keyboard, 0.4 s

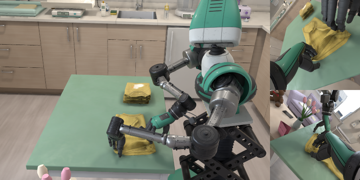R 109 796 1065, -21 98 0, -93 -20 -31, 24, tips 15 28 124, 21 66 126, 4 66 126, -13 67 122, -28 69 109. L -43 831 1033, 0 100 0, 1 0 -100, 31, tips 15 -24 124, 21 -70 125, 4 -70 125, -12 -71 122, -27 -72 109. Base. Camera 850, 1 46 89, 100 -3 0

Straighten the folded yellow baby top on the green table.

R> f18 w1 x1 L> index 1 -2 0 middle 1 -1 0
